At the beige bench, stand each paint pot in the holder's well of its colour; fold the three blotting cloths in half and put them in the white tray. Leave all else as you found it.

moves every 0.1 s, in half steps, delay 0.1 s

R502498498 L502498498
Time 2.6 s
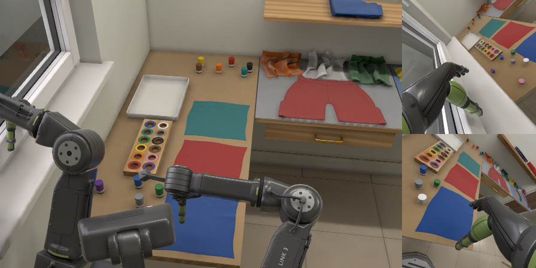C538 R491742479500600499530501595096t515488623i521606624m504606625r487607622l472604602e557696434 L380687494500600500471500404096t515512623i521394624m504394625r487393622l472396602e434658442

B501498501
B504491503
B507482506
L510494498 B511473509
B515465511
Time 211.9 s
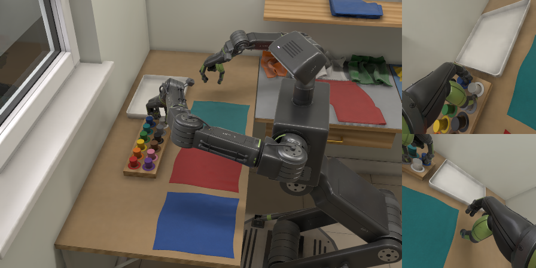C538 R511755670500600500405500531044t515518624i524576625m507576625r490540566l478539559e604724691 L458766621500600501572500431040t515480624i524426625m507426625r490460566l479461560e489711528

L523458485500490500500e506462491
L536468476500484500500
L546480468500478498500
L557490462502472498500
L563496458502468500500
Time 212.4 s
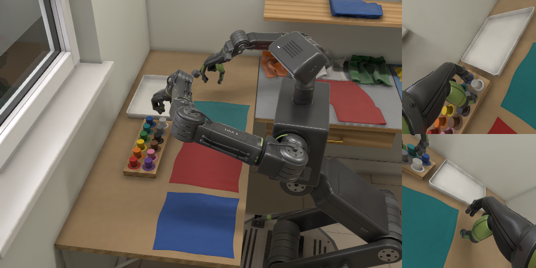C538 R511755670500600500405500531044t515518624i524576625m507576625r490540566l478539559e604724691 L465758617501600501580500440040t515480624i524426625m507425625r490460566l479461560e490703525

L563498458500468500500
L559498461500472498500e510472498
L550498467500476498500e510474500
L539498473500480498500
L527498482500486498500
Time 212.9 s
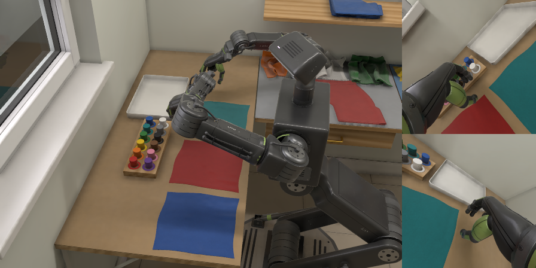C538 R511755670500600500405500531044t515518624i524576625m507576625r490540566l478539559e604724691 L481758606501600503594501465040t515480624i524426625m507425625r490460566l479461560e492695521

L514498489
hold
L502498498
hold
hold
L502498498500498500500
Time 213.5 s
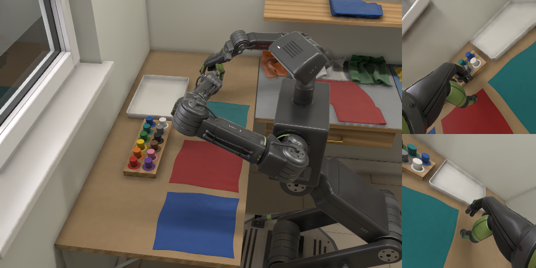C538 R511755670500600500405500531044t515518624i524576625m507576625r490540566l478539559e604724691 L484758605501600503595500469040t515480624i524426625m507425625r490460566l479461560e492694521

B500500499
L500500498500500500500 B502498489
B504495471
B506491456
B507490450
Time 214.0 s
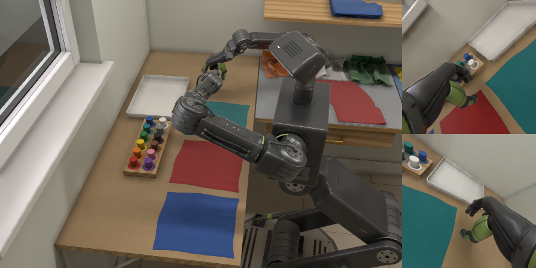C538 R517754675500600500407500537044t515518624i524576625m507576625r490540566l478539559e613724691 L486758611501600503593500464040t515480624i524426625m507425625r490460566l479461560e489695531

B507491457
B504495473
hold
hold
L501496496
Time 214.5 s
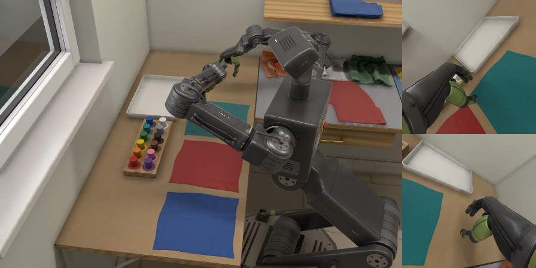C538 R528755686500600500411500546044t515518624i524576625m507576625r490540566l478539559e623724691 L491758626502600503589500454040t515480624i524426625m507425625r490460566l479461560e485694542

hold
hold
hold
hold
hold
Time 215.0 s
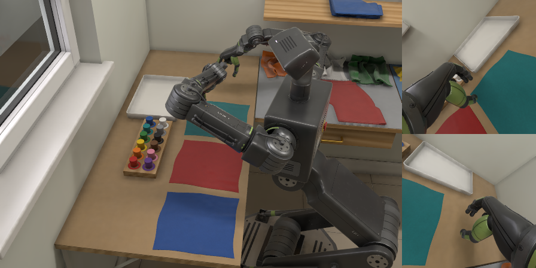C538 R528755686500600500411500546044t515518624i524576625m507576625r490540566l478539559e623724691 L491758625502600503589500454040t515480624i524426625m507425625r490460566l479461560e486695542

R499502494500498500500i500499500 L505500495500498500500t500501500i500499500m500499500
R498506490500496500500 L509504494500496500500
R494514483500494500500t500501500 L516512490500494500500
R491522477500490500500 L524518487500492500500
R490528471498488500500 L533522483500488500500
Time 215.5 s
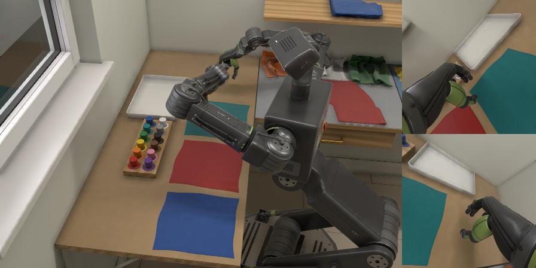C538 R527757683500600500410500543043t515518624i524576625m507576625r490540566l478539559e622724691 L494760624502600503591500458041t515481624i524425625m507425625r490460566l479461560e486695543

R489532468498486500500 L537524480500484500500
R486534464498484500500 L539526480500484500500
R486536464498484500500 L539526480500486500500
R486534464498484502500 L539526480500486500500e505518525
R487534466498484502500 L537526480500484500500e499534527
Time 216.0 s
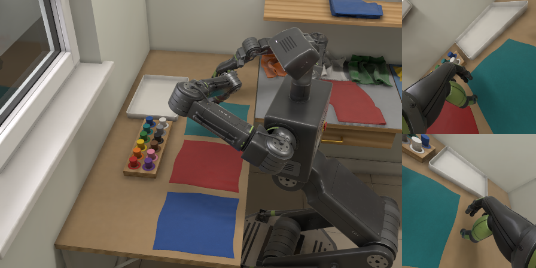C538 R524767675500600498405500530042t515519624i524575625m507576625r490540566l478539559e620724692 L503767619501600503595500470041t515481624i524425625m507425625r490460566l479461560e487696548

R488530470500486500500 L533522481500486500500e497544525
R490524473500490500500 L527520484500490500500e496546521
R492516481500492500500 L518514488500492500500e497540515
R496510489 L513506493e498528511
R499504494498498500500 L507502496500498500500e499514506
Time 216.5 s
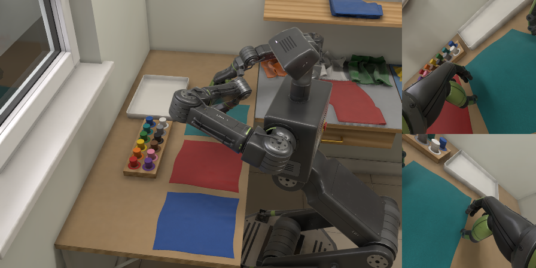C538 R521774668500600497402500520042t515519624i524575625m507576625r490540566l478539559e617725693 L510773616501600504598500480041t515481624i524425625m507425625r490460566l479461560e486706553

hold
R502498498500500500500
hold
R500498498
R500500498 L500502498e498512502
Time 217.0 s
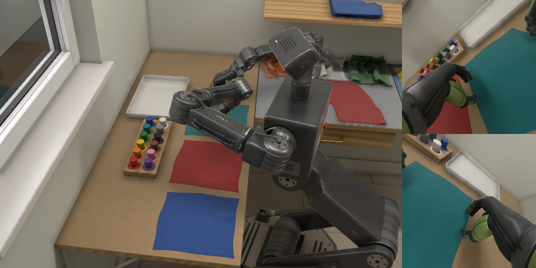C538 R521774668500600497402500519042t515519624i524575625m507576625r490540566l478539559e616725693 L511773616501600504598500481041t515481624i524425625m507425625r490460566l479461560e486708553

R500506498 L500506498e496522503
R500514498 L500514498e496526503
R501518496 L500520500e497532505
R501520496 L500522500e497534505
R499520496 L500520500e496532503
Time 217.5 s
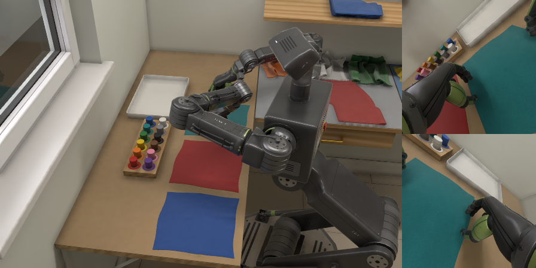C538 R521778668499600496402500519042t515519624i524575625m507576625r490540566l478539559e616725693 L511777616501600504598500481041t515481624i524425625m507425625r490460566l479461560e485715554

R500516498 L500516498e498528502
R500508498 L500508498500500500500e498524500
R502502498 L500502498
hold
hold
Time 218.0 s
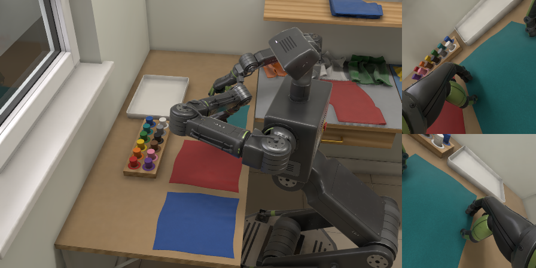C538 R521781667499600496402500519042t515519624i524575625m507576625r490540566l478539559e616726693 L511780616501600503598500481041t515481624i524425625m507425625r490460566l479461560e485720554

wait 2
R500498498
R500500498 L500500498
R500502498 L500504498
R500504498
R500504498 L502504500
R500504498 L502504498
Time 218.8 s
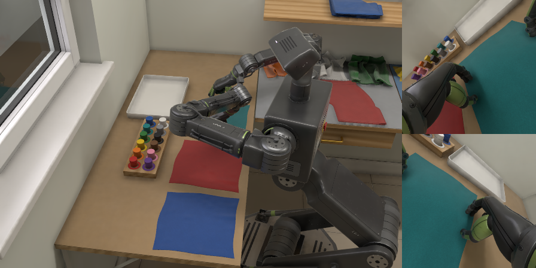C538 R521782667499600497402500519043t515518624i524575625m507576625r490540566l478539559e616726693 L511780616501600503598500481041t515481624i524425625m507425625r490460566l479461560e485721554

Rm499499501
Rm499501501
Rt501505500i500498500m500499500r500500499 Lt500501500m499500501
Rt501508499i499496500m500497500r500500497l501500497
hold
Rt501506500i500498500r500500497 L500504498
Rt500501500r500500497l500500498
